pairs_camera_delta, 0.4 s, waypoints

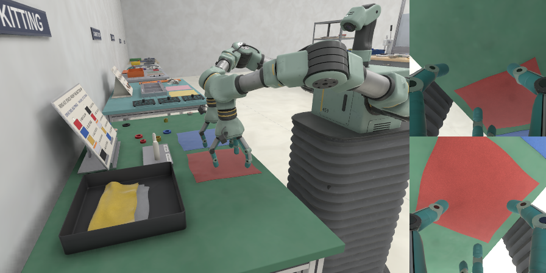R 60 17 991, 15 91 38, 97 -22 14, 103, tips 0 -60 147, 51 30 147, -51 29 147. L 96 76 837, 16 91 38, -96 23 -14, 103, tips 0 60 147, 51 -29 147, -52 -29 147. Base. Camera 481, -5 -93 -37

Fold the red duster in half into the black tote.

R: position x=+0 y=-1 z=+2 rotation rx=+0.0 ry=+0.0 rz=+0.1 grip=+1 thumb thumb_x=+0 thumb_y=+0 thumb_z=+0 index index_x=+0 index_y=+0 index_z=+0 middle middle_x=+0 middle_y=+0 middle_z=+0 | L: position x=+0 y=-1 z=+2 rotation rx=+0.0 ry=+0.0 rz=+0.0 grip=+1 thumb thumb_x=+0 thumb_y=+0 thumb_z=+0 index index_x=+0 index_y=+0 index_z=+0 middle middle_x=+0 middle_y=+0 middle_z=+0 | base forward=-87 left=-60 turn_left=-0.5
